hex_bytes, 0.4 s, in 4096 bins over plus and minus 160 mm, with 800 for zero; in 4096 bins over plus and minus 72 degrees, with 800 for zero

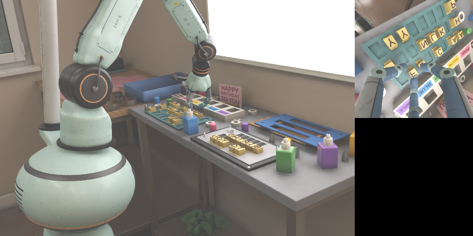R 26 408 1376, -21 91 36, 54 -20 81, 33, tips 0 -25 147, 21 12 147, -21 12 147. Base. Camera 471, -3 31 95, 100 9 0

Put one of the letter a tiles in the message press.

B67A8BA038027F57FEC46800800800800800800800800800800800800
